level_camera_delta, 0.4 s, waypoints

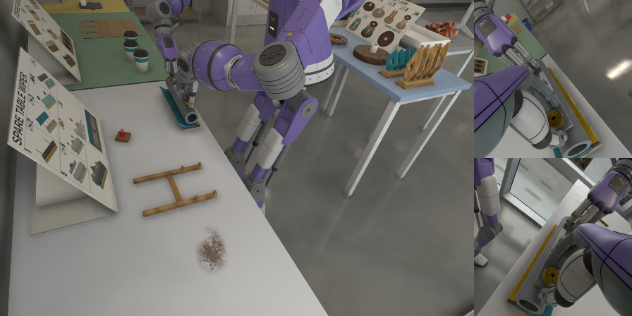R -175 555 1066, 0 100 0, 48 0 -88, 39, tips 15 20 124, 24 74 125, 6 74 125, -10 40 66. L -100 555 902, 0 100 0, 34 0 -94, 39, tips 15 -20 124, 23 -74 125, 6 -74 125, -10 -40 66. Base. Camera 1428, 8 66 75, 99 -11 0

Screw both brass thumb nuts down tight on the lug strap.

R500500499500406499499t500501500i500500500m500499500r500500500 L501500501500406500501t500499500i500500500m500500500r500500500 B500500500
